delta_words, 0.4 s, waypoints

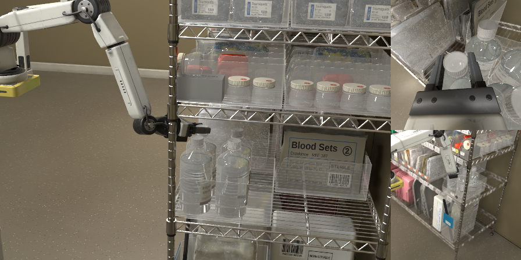R 33 487 1413, 85 19 49, 50 0 -87, 36. Camera 708, 1 33 94, 100 -3 0

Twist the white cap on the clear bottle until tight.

R left 4 down 14 away 1 cw 4 tipleft 1 close 10
